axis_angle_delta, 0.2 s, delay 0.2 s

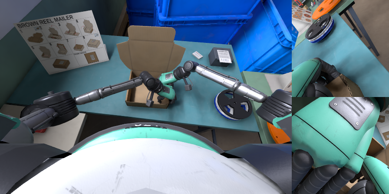R 414 -107 29, 0 1 -100, 4 100 1, 60, tips 15 9 125, 21 84 125, 4 84 126, -12 84 122, -27 85 109. L 322 -115 45, 0 -4 -100, 9 100 -4, 37, tips 15 -16 124, 21 -67 125, 4 -68 125, -13 -68 121, -28 -68 109. Base. Head 0 63. Camera 69 0 626, 44 0 -90, 0 -100 0

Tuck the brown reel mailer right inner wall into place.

right position: 0.0 0.0 0.0; gripper: 6.1; thumb: 0.0 0.0 0.0; index: 0.0 0.0 0.0; middle: 0.0 0.0 0.0; ring: 0.0 0.0 0.0; little: -0.1 0.2 0.0
left position: 0.0 -0.3 -0.7; gripper: 1.1; thumb: 0.2 -2.6 -0.6; index: 0.0 1.3 -0.3; middle: 0.0 0.7 -0.2; ring: 0.0 0.6 0.0; little: 0.0 0.5 0.0
base: 0.0 0.0 0.0
